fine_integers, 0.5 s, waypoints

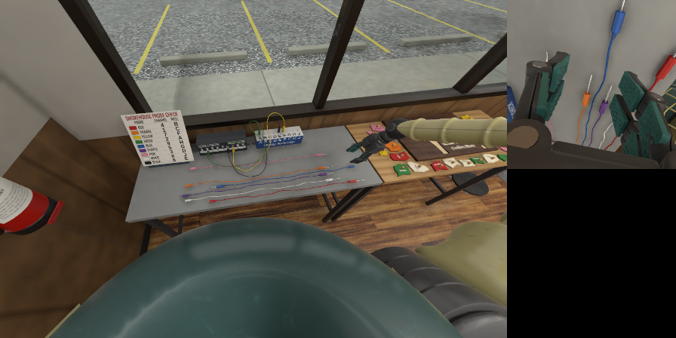R 645 -613 114, 18 29 -94, -98 4 -17, 59. Base. Head -6 55. Camera 122 -22 828, 57 -5 -82, -10 -99 -1
64507,-61343,11414,-19639,19998,1206,5902,0,0,0,-1002,9644

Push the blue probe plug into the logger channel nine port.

64012,-62764,6342,-22815,21539,-16,7190,-16,0,-9,-1024,9631
